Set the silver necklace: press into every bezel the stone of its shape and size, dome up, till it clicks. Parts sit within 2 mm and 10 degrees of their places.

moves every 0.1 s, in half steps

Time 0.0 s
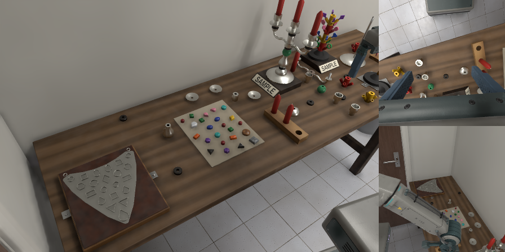C546 R635629430500600500405500468110e639523355

hold
B500500502
B500500508
B500500517
B500500526
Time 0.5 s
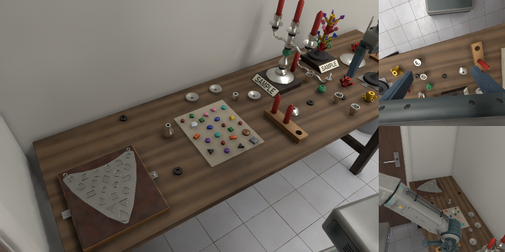C546 R632629430500600500406500466110e638523355

R498500499 B500500534
B500500541
B500500548
B500500554
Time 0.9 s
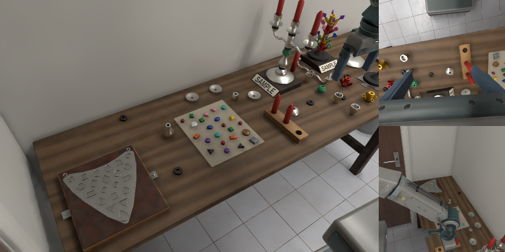C546 R618629427500600500410500455110e633523353

R498500499 B500500560
B500500566
B500500571
B500500575
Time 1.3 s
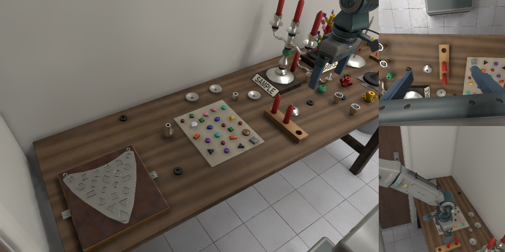C546 R596629418500600500421500439110e625523349

B500500579
B500500582
R498500501 B500500584
B500500585
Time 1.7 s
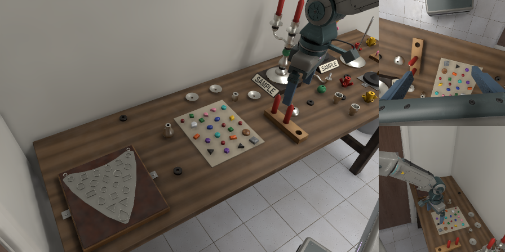C546 R572629403500600500437500422110e616523343

B500500585
B500500584
B500500583
B500500581
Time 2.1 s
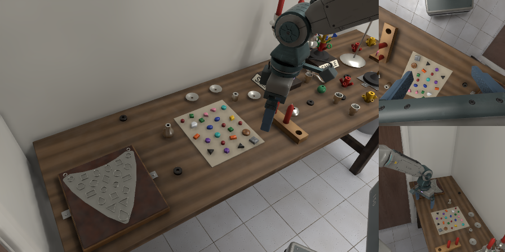C546 R551629381500600500459500409110e609523333

B500500578
B500500574
B500500569
B500500564
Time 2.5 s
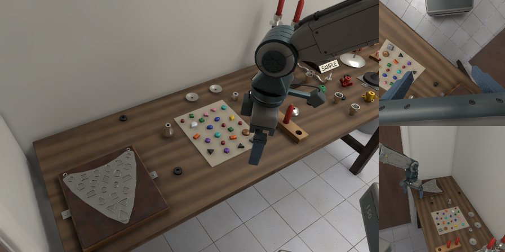C546 R538629357500600500480500402110e605523324

B500500557
B500500551
R502500502 B500500544
B500500537
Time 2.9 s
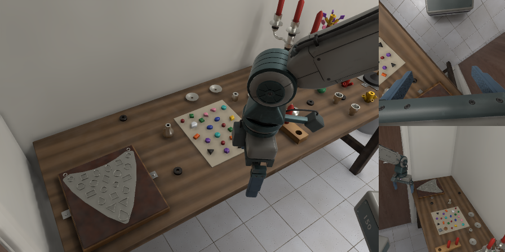C546 R532629339500600500496500400110e603523317

B500500529
B500500521
B500500513
R499500502
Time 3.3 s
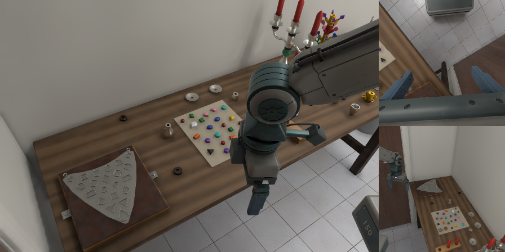C546 R531629331500600500503500400110e603523314

B507500501
B520500499
B534500499
B545500499
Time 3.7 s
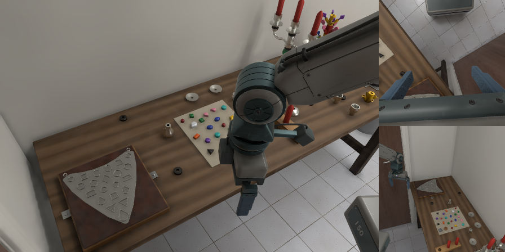C546 R523629331500600500503500400110e595523314

B554500500
R500500500 B560500500
B562500500
B561500499
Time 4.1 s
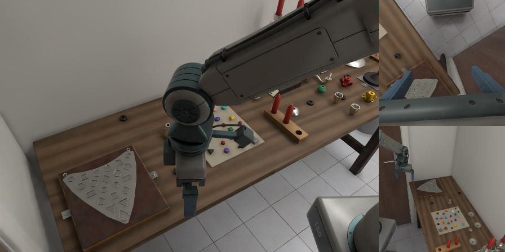C546 R498629330500600500503500400110e571523313

B556500499
B547500499
B537500500
B524500500
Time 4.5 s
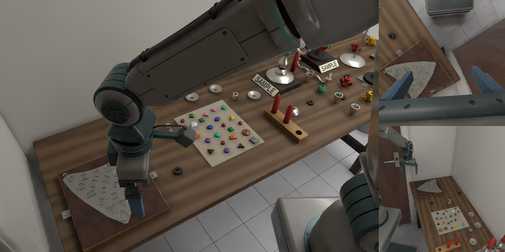C546 R477629330501600500503500400110e549523312

B511500500
hold
hold
hold
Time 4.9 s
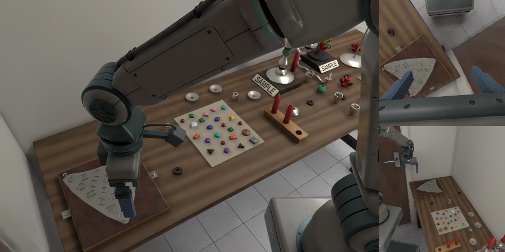C546 R474629330500600500503500400110e547523312

hold
hold
E499500
E486499
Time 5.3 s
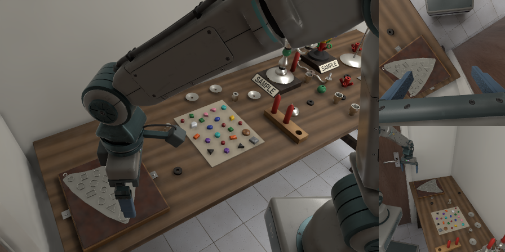C546 R474629330500600500503500400110e547523312

E461497
E428493
E396491
E370488
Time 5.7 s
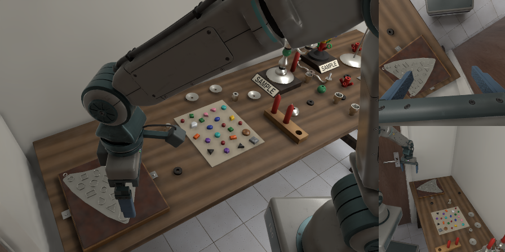C546 R474629330500600500503500400110e547523312

E356487
E354487
E364488
E386490
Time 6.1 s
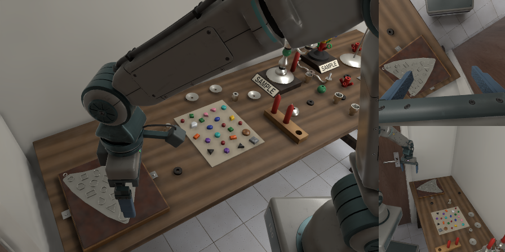C546 R474629330500600500503500400110e547523312

E417493
hold
hold
hold
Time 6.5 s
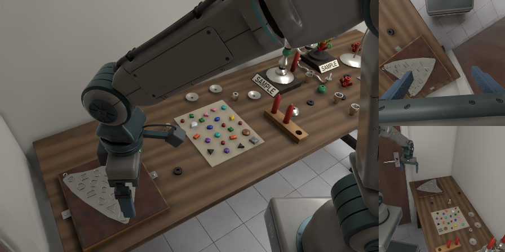C546 R474629330500600500503500400110e547523312

hold
hold
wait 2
R494510508500504500500
R487520516500510500500
